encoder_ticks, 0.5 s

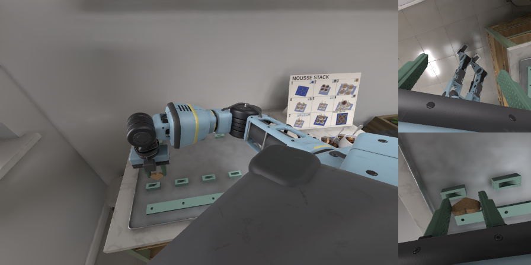R joints 92 30 -77 104 75 -97 102, 462 -113 88, 0 0 -100, -50 -86 0, 44. L joints 143 74 -86 129 121 -111 90, 303 332 335, -1 0 -100, 49 -87 -1, 110. Torso joints 456. Base. Head -39 42. Camera 148 -53 539, 57 -47 -67, -64 -77 0
3095,2391,1175,3235,2904,943,3205,44,3679,2895,1066,3517,3426,783,3076,110,456,0,0,2048,1599,2526

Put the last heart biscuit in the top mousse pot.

3109,2627,1228,3427,2989,921,3166,42,3683,2894,1068,3516,3429,780,3078,110,455,0,0,2048,1599,2526
